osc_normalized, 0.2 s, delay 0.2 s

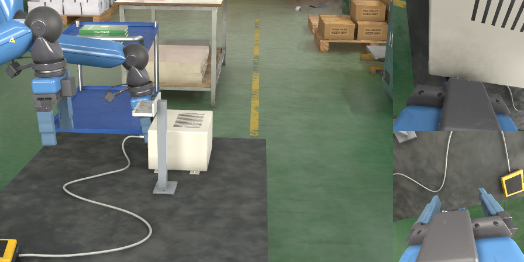R 446 -182 181, 7 0 -100, 0 -100 0, 94. L 548 234 36, 17 1 -99, 6 -100 0, 12. Camera 932 -1428 614, -14 94 -31, 99 15 0

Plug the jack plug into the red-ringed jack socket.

[-0.001, 0.000, 0.000, 0.000, 0.000, 0.000, -1.00, -0.003, 0.001, 0.000, 0.000, 0.000, 0.000, 0.33]
